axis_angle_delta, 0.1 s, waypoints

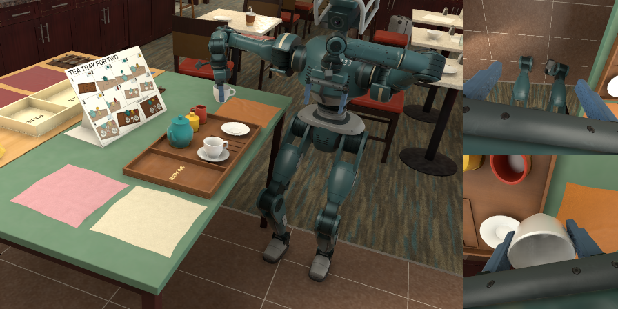R 270 -389 124, -9 12 -99, -82 -57 1, 73. L 408 83 259, 0 0 -100, 0 -100 0, 110. Base. Camera 1760 441 810, -78 -39 -49, -49 87 8

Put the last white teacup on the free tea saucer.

right position: 3.2 4.8 -0.3; rotation: 0.02 -0.03 1.00 9.4; gripper: 6.8
left position: 0.0 0.0 0.0
base: 0.0 -0.1 0.0
